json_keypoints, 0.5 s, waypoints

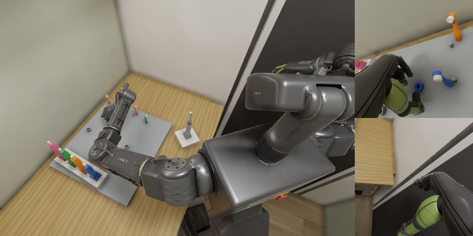R 286 -318 350, 0 0 -100, 96 29 0, 96, tips 15 -12 123, 21 106 124, 4 106 125, -13 107 122, -28 104 102. L 547 400 36, -1 0 -100, -22 -98 0, 21, tips 17 -22 106, 17 -72 107, 6 -44 74, -10 -40 66, -21 -39 60. Base. Camera -83 285 848, 54 -22 -81, -31 -95 5
{"right": {"points": [285.2, -318.0, 469.8, 230.2, -335.2, 349.6, 341.2, -301.5, 350.0], "thumb": [15.0, -12.0, 123.1], "index": [21.1, 105.7, 124.2], "middle": [4.0, 106.3, 125.3], "ring": [-12.5, 106.7, 121.6], "little": [-28.1, 104.4, 102.2]}, "left": {"points": [548.3, 400.0, 155.9, 542.7, 380.3, 35.9, 551.7, 420.2, 36.0], "thumb": [16.7, -21.8, 106.2], "index": [16.7, -71.8, 107.4], "middle": [6.4, -43.6, 73.8], "ring": [-9.7, -40.2, 65.9], "little": [-21.5, -38.9, 59.5]}, "base": [0.0, 0.0, 0.000]}

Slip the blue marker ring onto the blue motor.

{"right": {"points": [285.3, -318.2, 469.7, 230.2, -335.4, 349.6, 341.2, -301.7, 349.9]}, "left": {"points": [545.1, 401.2, 134.0, 543.2, 385.3, 14.0, 550.0, 416.7, 14.0], "thumb": [17.7, -26.8, 106.2], "index": [17.5, -63.2, 107.4], "middle": [6.4, -43.7, 73.2], "ring": [-9.7, -40.2, 66.0], "little": [-21.1, -39.1, 59.9]}}
